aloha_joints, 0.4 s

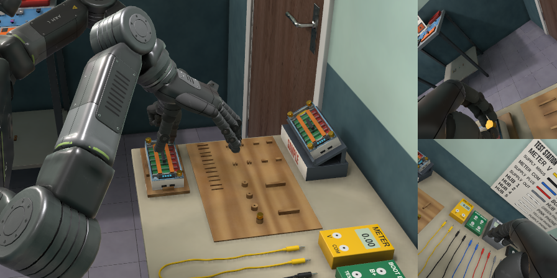R joints 126 56 -76 114 -91 99 -123, 435 -229 357, 0 0 -100, 100 0 0, 96, tips 15 -12 123, 21 106 124, 4 106 125, -13 107 122, -28 104 102. L joints 116 39 -128 104 86 -97 159, 458 305 52, 0 0 -100, 15 -99 0, 6, tips 15 -36 123, 23 -57 125, 6 -57 124, -11 -43 56, -22 -41 51. Torso joints 216. Base. Camera 300 -1028 856, 16 84 -52, 98 -19 0
[2.033, 0.682, -2.232, 1.824, 1.496, -1.691, 2.779, 0.06, 0.015, -0.036, 0.123, 0.023, -0.057, 0.125, 0.006, -0.057, 0.124, -0.011, -0.043, 0.056, -0.022, -0.041, 0.051, 2.198, 0.980, -1.320, 1.992, -1.584, 1.726, -2.141, 1.00, 0.015, -0.012, 0.123, 0.021, 0.106, 0.124, 0.004, 0.106, 0.125, -0.013, 0.107, 0.122, -0.028, 0.104, 0.102, 0.216, 0.000, 0.000, 0.000]

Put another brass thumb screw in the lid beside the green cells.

[1.994, 1.008, -2.179, 2.163, 0.893, -1.418, 1.996, 0.00, 0.017, -0.052, 0.117, 0.022, -0.049, 0.122, 0.006, -0.049, 0.121, -0.010, -0.043, 0.056, -0.022, -0.042, 0.051, 2.174, 0.984, -1.317, 2.000, -1.596, 1.719, -2.139, 1.00, 0.015, -0.012, 0.123, 0.021, 0.106, 0.124, 0.004, 0.106, 0.125, -0.013, 0.107, 0.122, -0.028, 0.104, 0.102, 0.222, 0.000, 0.000, 0.000]
